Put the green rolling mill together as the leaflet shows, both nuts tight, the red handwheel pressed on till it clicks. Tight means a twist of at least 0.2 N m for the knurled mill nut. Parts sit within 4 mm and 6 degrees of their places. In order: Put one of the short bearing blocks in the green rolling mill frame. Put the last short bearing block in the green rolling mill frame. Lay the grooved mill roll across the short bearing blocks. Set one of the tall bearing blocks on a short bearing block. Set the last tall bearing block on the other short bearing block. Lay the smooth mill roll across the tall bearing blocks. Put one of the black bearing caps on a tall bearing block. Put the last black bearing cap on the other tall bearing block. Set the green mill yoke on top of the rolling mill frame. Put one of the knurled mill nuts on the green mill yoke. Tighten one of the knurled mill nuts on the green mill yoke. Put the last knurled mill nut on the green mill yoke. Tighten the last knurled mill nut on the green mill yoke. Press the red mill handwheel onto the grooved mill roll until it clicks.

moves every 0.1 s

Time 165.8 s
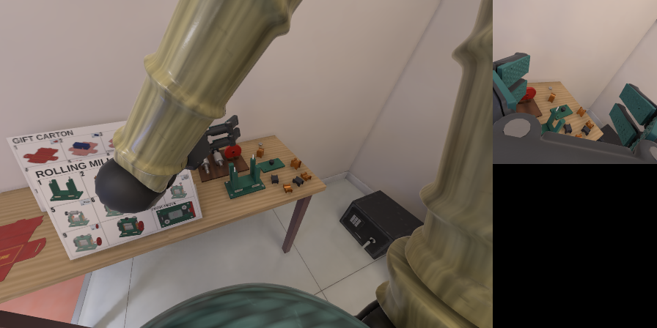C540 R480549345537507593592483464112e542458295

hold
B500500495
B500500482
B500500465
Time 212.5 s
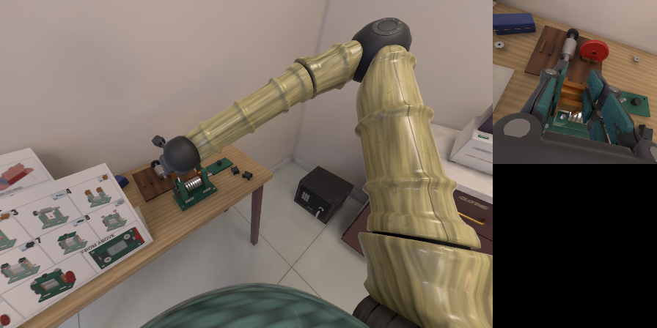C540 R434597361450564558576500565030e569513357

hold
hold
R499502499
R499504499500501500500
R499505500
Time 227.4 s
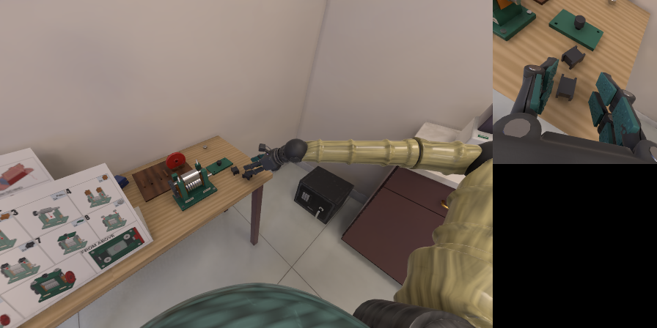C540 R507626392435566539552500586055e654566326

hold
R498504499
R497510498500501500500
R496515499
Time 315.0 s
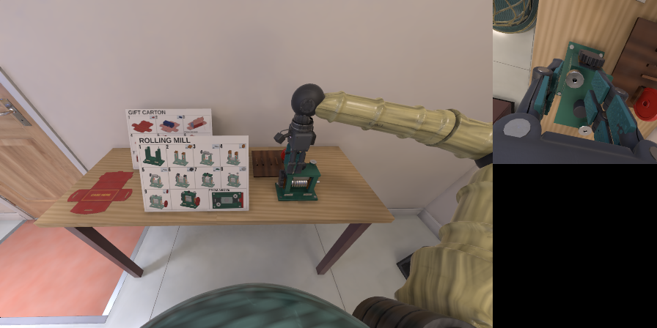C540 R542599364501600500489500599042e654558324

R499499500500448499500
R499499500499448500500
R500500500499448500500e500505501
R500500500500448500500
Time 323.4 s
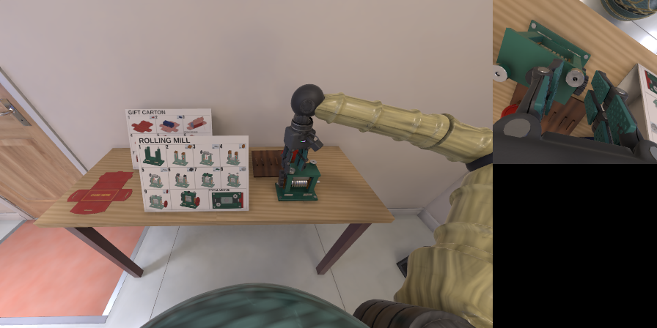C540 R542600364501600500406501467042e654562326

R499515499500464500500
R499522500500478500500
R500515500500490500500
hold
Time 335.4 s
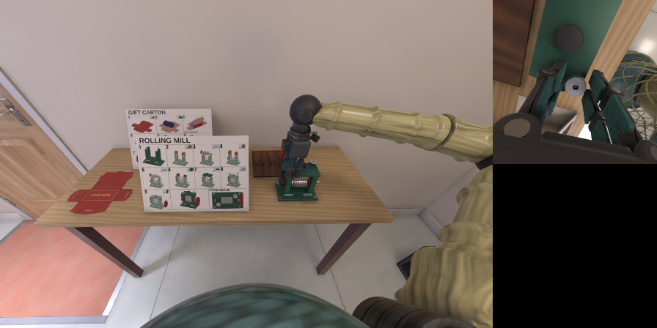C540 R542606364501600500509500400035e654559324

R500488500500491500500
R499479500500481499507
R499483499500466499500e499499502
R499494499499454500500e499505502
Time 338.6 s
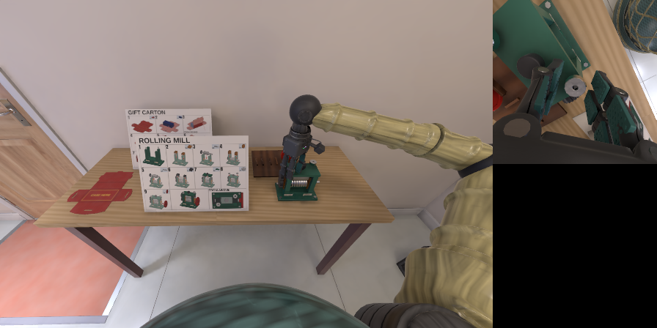C540 R542606364501600500424501434042e654568327

R499502500500500500472
R499502500500500500500
hold
hold
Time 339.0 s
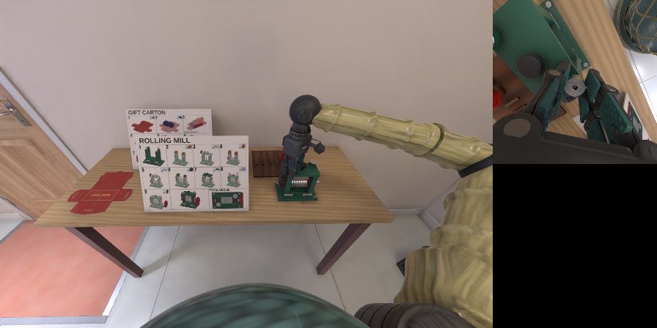C540 R543606364502600500425501434023e654568327

R499502500500505500500
R499502500500524500500e500504501
R499502500500543500500
R499503500501552500500
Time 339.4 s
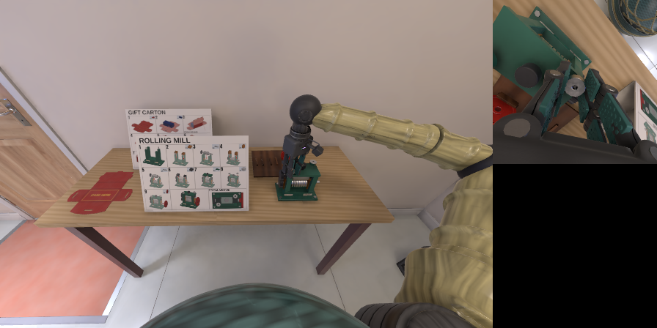C540 R543606364502600500408501462023e654569327

R499503500501553500500
R499503500501553500500e500500500
R499503500501554500500
R499503500501554500500
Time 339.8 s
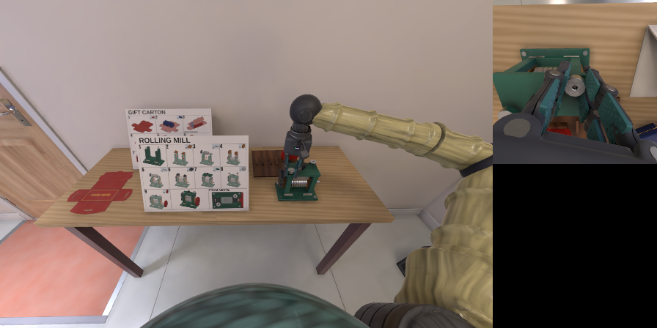C540 R543606364502600500407501538023e654567326

R499503500500553500500
R499503500500553500500e500499500
R499503500501554500500
R498503500501554500500
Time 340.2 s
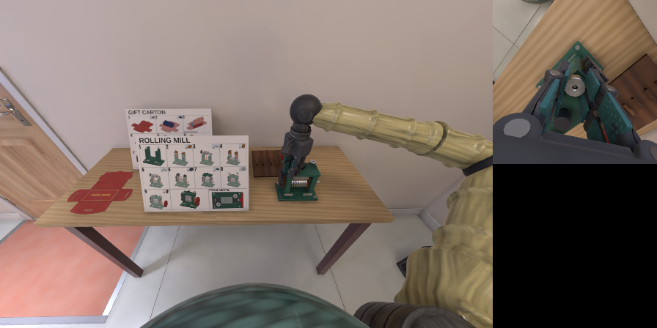C540 R543606364502600500461500592023e654566326

R498503500500553500500e501499500
R498503500500553500500
R499503500501554500500
R499503500501554500500e500500500
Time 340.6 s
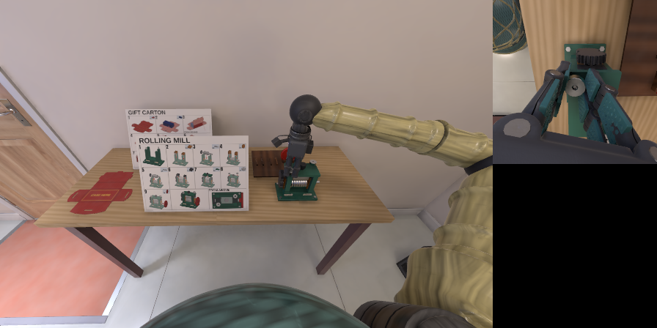C540 R543606364502600500537499593023e654564326

R499503500501553500500
R499503500501553500500
R498503500501554500500
R498503500501554500500e500499500
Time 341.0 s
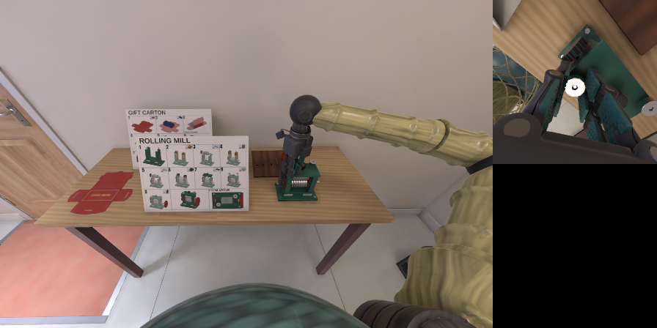C540 R543606364501600500592499539023e654563326

R499503500501553500500
R499503500501553500500
R499503500501553500500e500501500
R499503500501553500500
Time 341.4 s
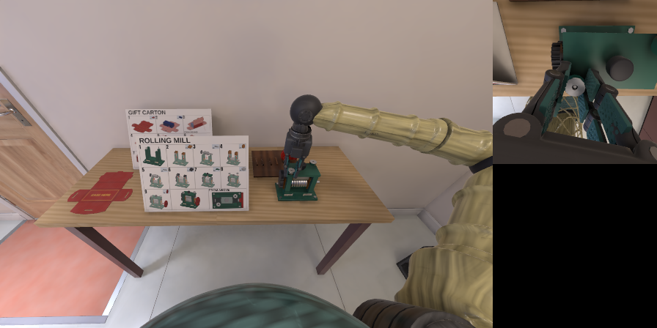C540 R543606364501600500593499463023e655563325

R498503501501553500500
R498503501501554500500
R499504501500554500500e500499500
R499504500500552500500e500500500
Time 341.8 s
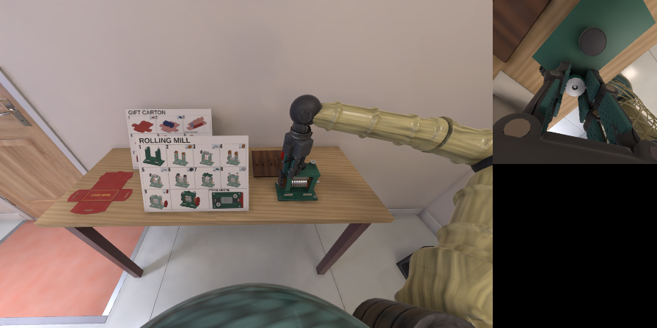C540 R543606364501600500540500408023e655561325

R499504500500536500500e498499501
R499504500500515500500e500500500
Re499502501
hold
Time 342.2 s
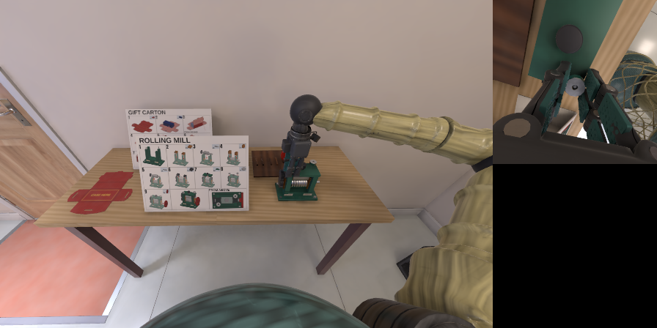C540 R543606364501600500510500400023e655561325

hold
R499504501500501499512
hold
R499503501500501500500
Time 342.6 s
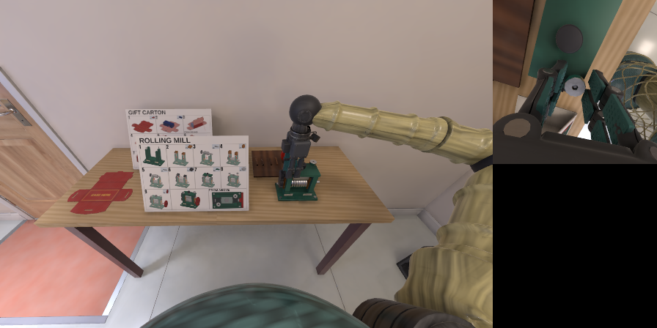C540 R543606364502600500509500400034e654561325

R499503500
R499502499500500500500
R499493499499494500500
R499481500499485500507
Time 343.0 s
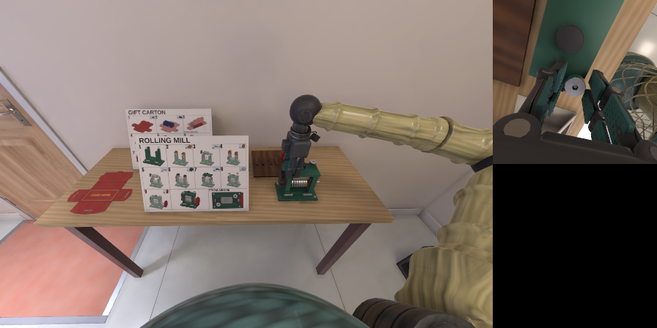C540 R543605364501600500513500401034e654561325

R499481500500471500500
R499491499500458499500
R500499500499451499500e498504503
R500500500499449500500
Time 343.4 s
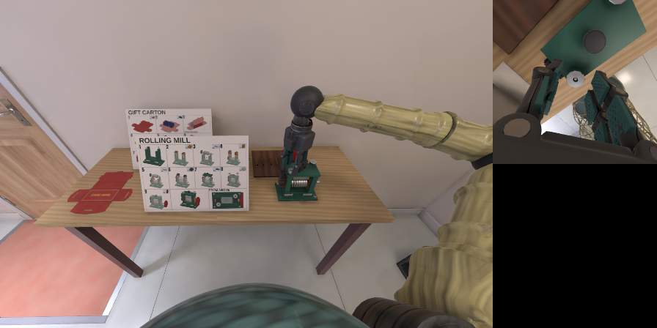C540 R542600364502600500565499424042e654560325

R499500500499448500500
R499500499500448500500e500505501
R499500500500449500500
R500500500500449500500
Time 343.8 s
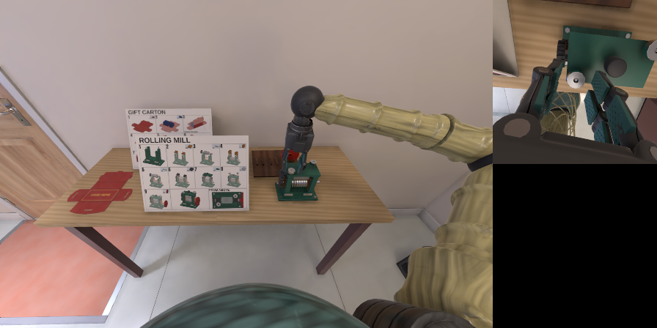C540 R542600364501600500600499490042e654561326

R500499500500449499500
R499500499499449499500e500504502
R499500499499449500500
R500500500499449500500
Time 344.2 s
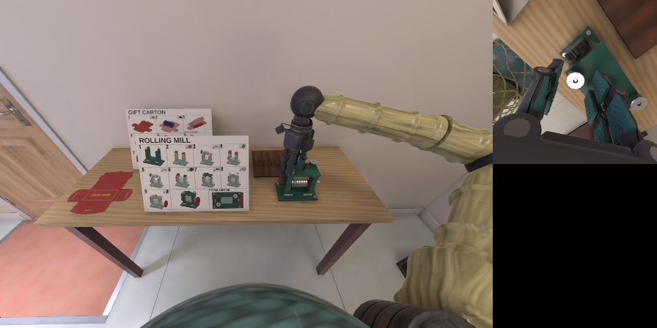C540 R542601364501600500578499562042e654563326

R500500500500448500500e499504501
R499500500500448500500
R499500500500449500500
R500500500499449499500e500504502
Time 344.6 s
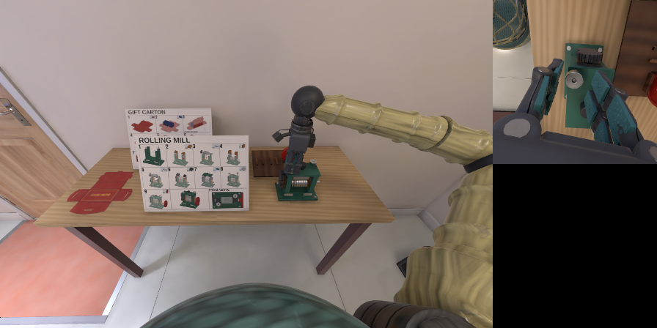C540 R542600364501600500512499599042e654564326

R500500499499449499500
R499501500500450500500
R499510500500459500500e501507500
R500521500500472500500e500511500
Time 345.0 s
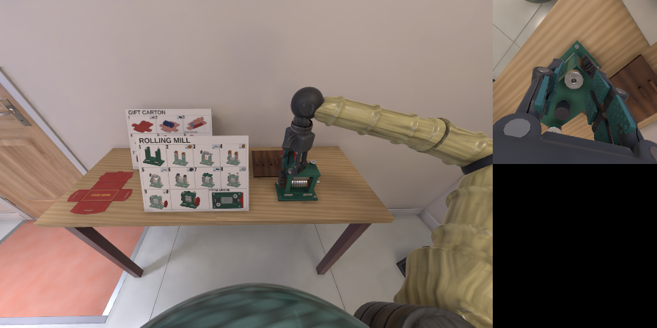C540 R542602364501600500445500583042e654566327

R500519500500486500500
R500507499500495500500
R499502499500499500500
hold
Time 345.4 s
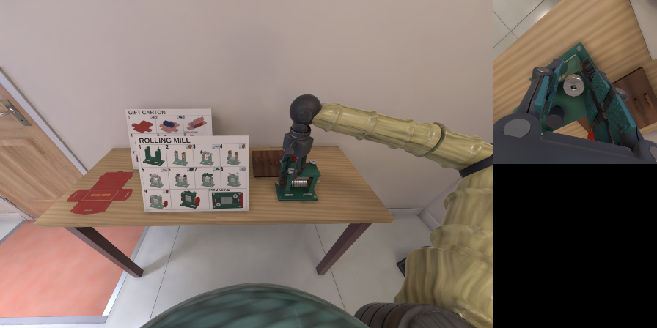C540 R542606364501600500436501577042e654568327

hold
hold
hold
R500500500500500500472
hold
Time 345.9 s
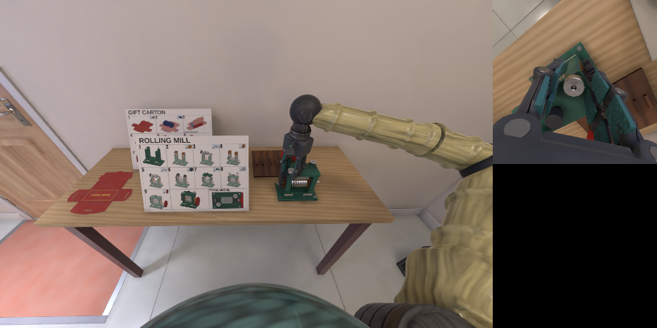C540 R543606364501600500436500576034e654568326

hold
hold
R499500501500505500500
R499500501500524500500
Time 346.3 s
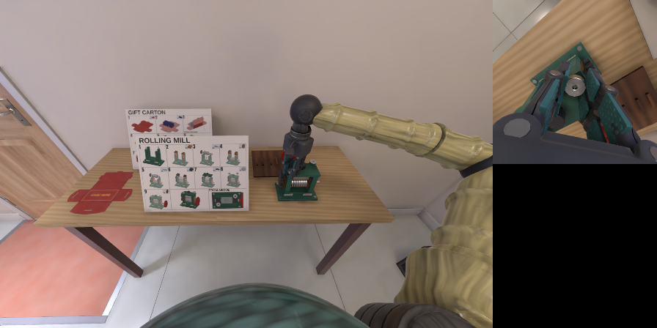C540 R543606364501600500441501581023e654568326

R499500501500542500500
R499500501501550500500e500499500
R499500501501552500500
R499500501501553500500
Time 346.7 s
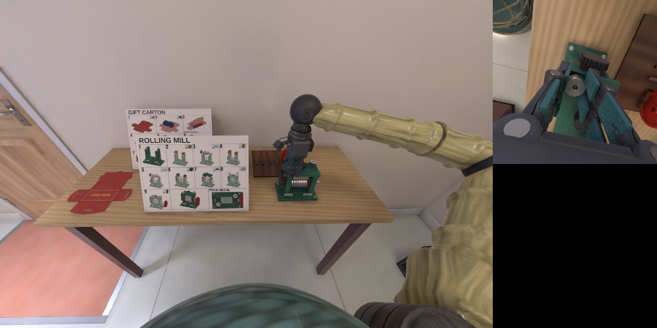C540 R543606364501600500511500599022e654567326

R499500501501553500500
R499500501501552500500e500499500
R499500501501552500500
R499500501501552500500
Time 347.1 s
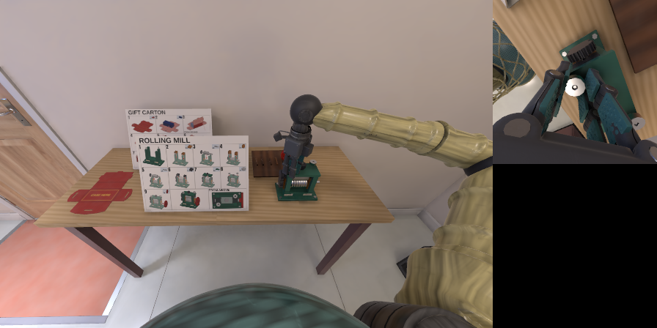C540 R543606364501600500577499564022e654565326

R499500501501552500500e498499501
R499500501501552500500
R499500501501553500500
R499500501501553500500
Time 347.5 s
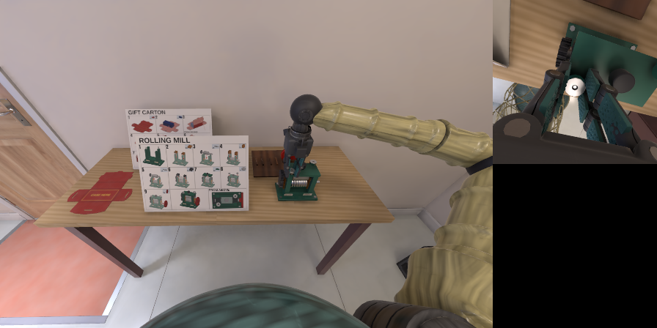C540 R543606364501600500600499491022e654564325

R499500501501552500500e499497500
R499500501501552500500
R499500501500553500500e499499501
R499500501500546500500
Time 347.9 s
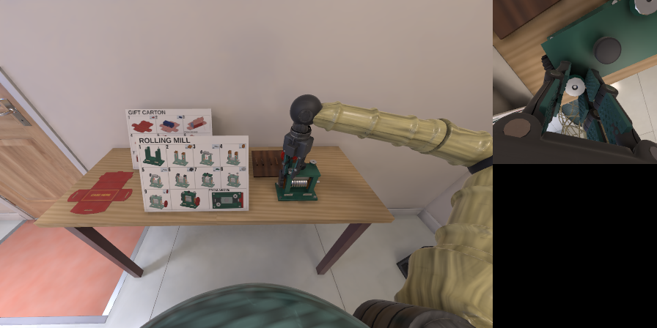C540 R543606364501600500568499426023e654563325

R499500501500526500500
hold
hold
R499500501501504500512
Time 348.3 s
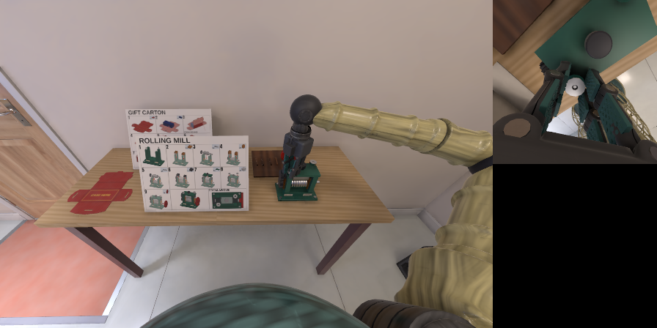C540 R543606364501600500558499419023e654563325

hold
R499500501500503500500
hold
R499499499
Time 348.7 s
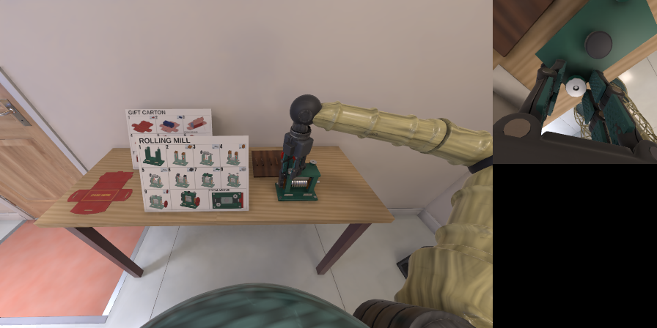C540 R543606364501600500556499417035e654563325

R499491499
R499480500500500499540
R500470502500495498540
R501465505500490496540
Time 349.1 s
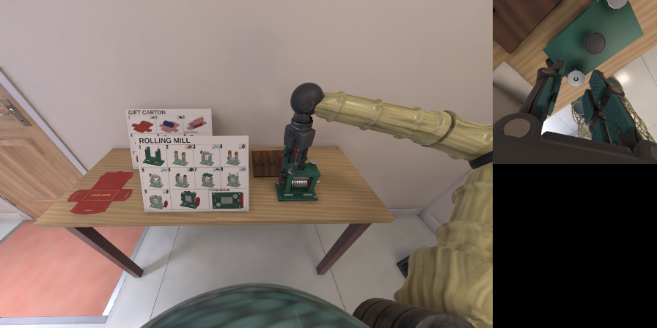C540 R543597365503600500560498420035e653560326

R504472517501487494540e488491512
R506485530501485493540e485494515
R507497538501483492540e486490513
R508503540502483492540e489486509
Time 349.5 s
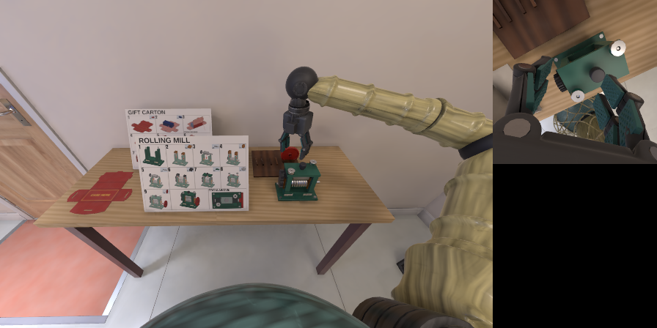C540 R545591378513599503576492436076e648555331

R508506539503483493540e490484506
R508509539503483493537e492486505
R508511539504483493500
R508513540505484493500
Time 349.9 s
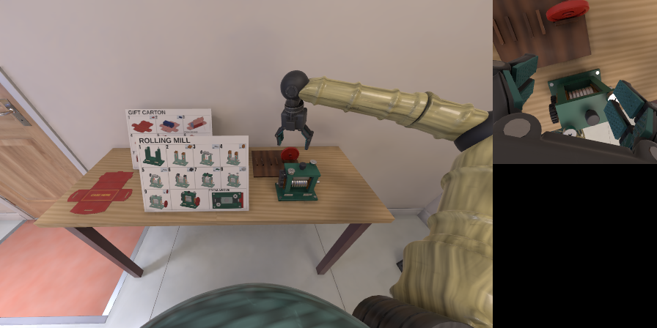C540 R549595395521597511589486456110e644550334

R508514539505484494500
R508515538505483494500
R508516537506483494500
R508519536506483494500
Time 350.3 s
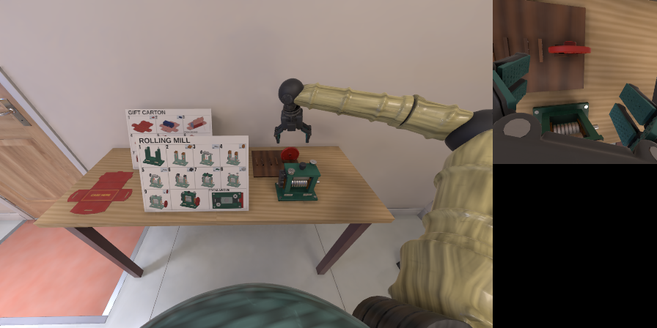C540 R553602411525594522595480478112e641551337

R507523533506483495500e502513502
R507526529507483496500
R505527520506486496500
R503523510505489497500
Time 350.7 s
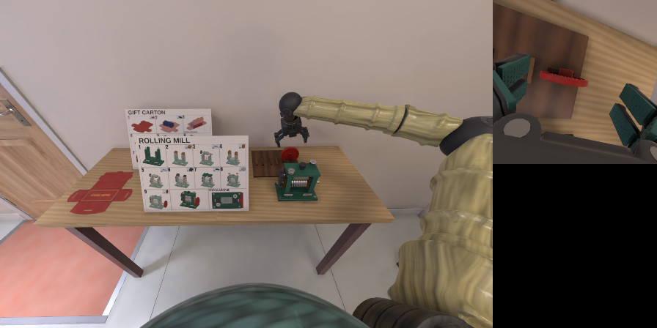C540 R555612422525591534597475498112e642556337

R501519504504493498500
R501514502
R501508502501499500500
hold
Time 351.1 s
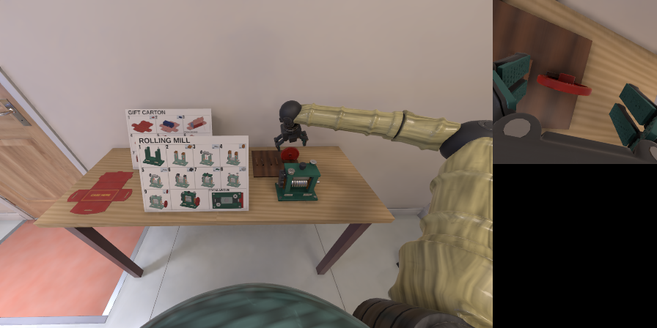C540 R556617423524589538596474502112e643558337

hold
hold
R500507501
R500514502
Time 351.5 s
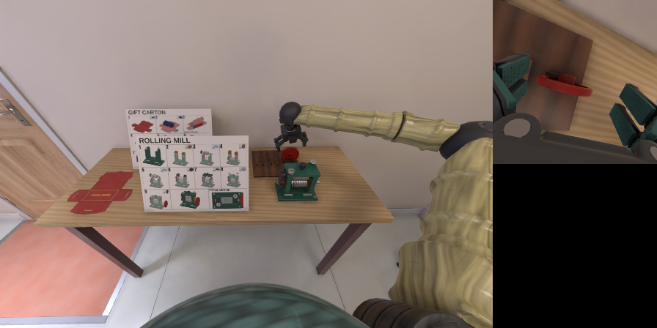C540 R556619424524589538596474501112e643559337

R501518503500499500500
R501519504
R501520503
R501519503
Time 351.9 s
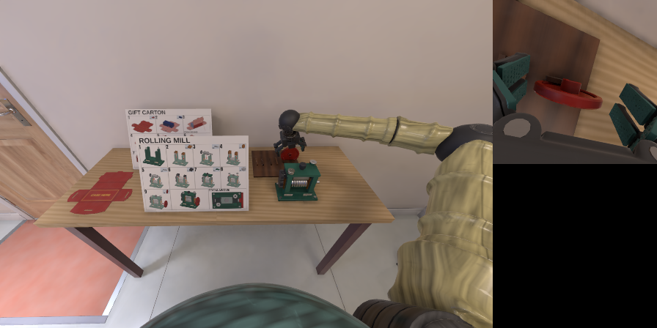C540 R557628425523590538596474502112e643561338

R501516503
R501512502
R501507501
hold
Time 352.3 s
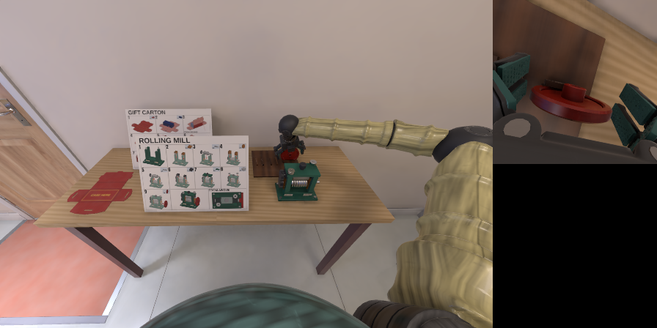C540 R557633426523590538596474502112e642563338

hold
R499499500500500500473
hold
hold
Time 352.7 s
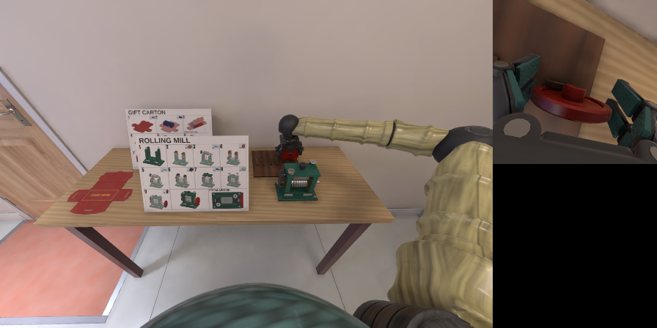C540 R557632426523590538597474502095e642563338

R500500499
hold
hold
R500489500e501500499
R500477500e503498497
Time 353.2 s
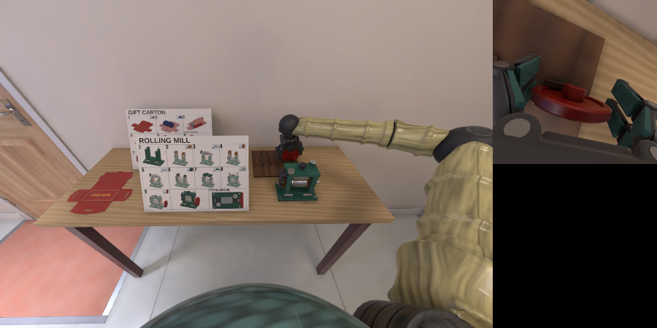C540 R557631426523589538596474502095e643563338

R499467499500498500500e504492495
R500464497500495500500
R504460492500489500500
R511460485500483499500
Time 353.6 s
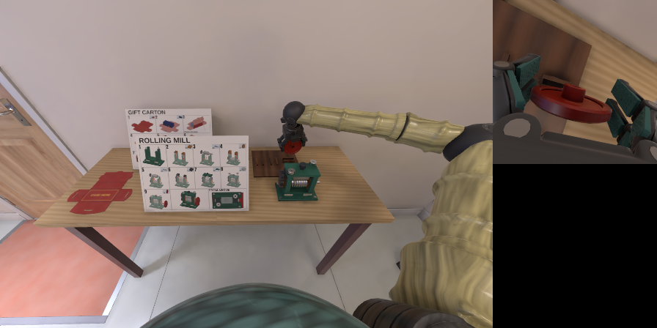C540 R558616425520590540596474511095e646559334

R518462477500481499500
R521466472500481499500
R523469469500481500500
R524472466500481500500
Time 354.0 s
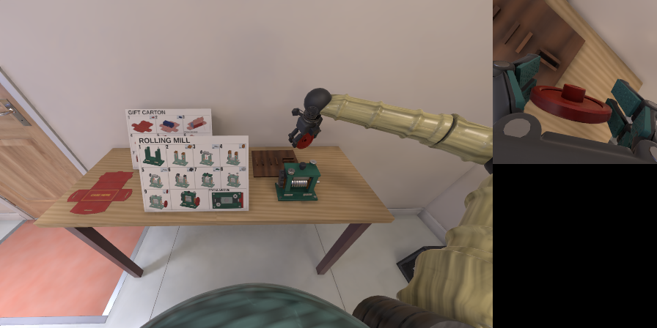C540 R567601413508589545589473538095e659560318

R525475464500481499500
R525477464500481499500
R526480463500481499500
R526483461500481499500
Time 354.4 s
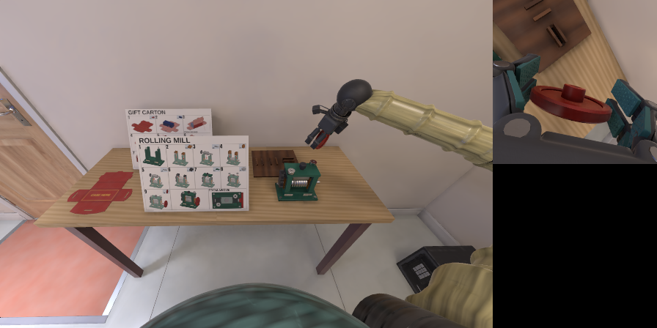C540 R578591398496589546574472561095e671567298

R526489459500481499500
R524497459500481499500
R520510460500480500500
R516522464499480500500
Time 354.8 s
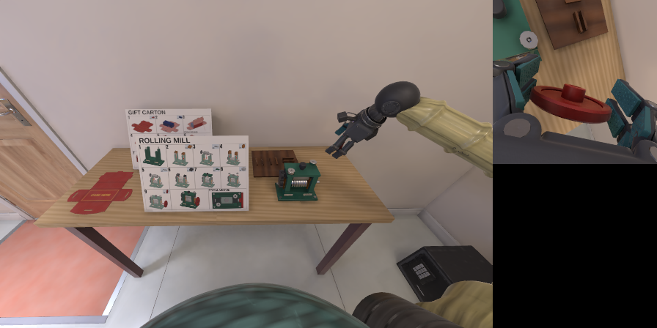C540 R588590380483588544552470580095e679580276

R508535473499481499500e508522460
R501543482500481499500e504516469
R496547489500481500500
R493546493500481500500
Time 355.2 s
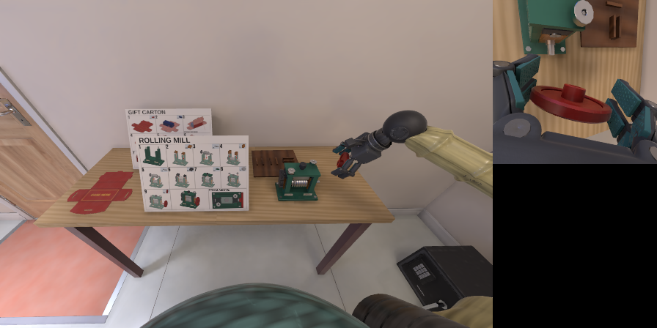C540 R589608372472588537527470591095e681588262

R493544496501481500500
R492540498501482500500
R491535499500486500500
R490528499500492500500
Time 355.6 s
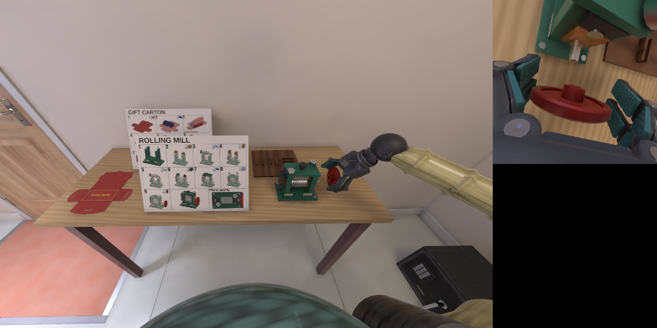C540 R586624371463588530505469595095e681589260

R489516499500497500500
R488505499
R492500500
hold
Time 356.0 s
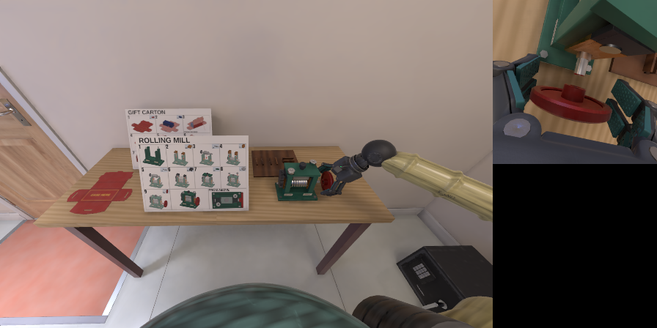C540 R582630370462588528500469595095e681588263

hold
hold
hold
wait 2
R499498500
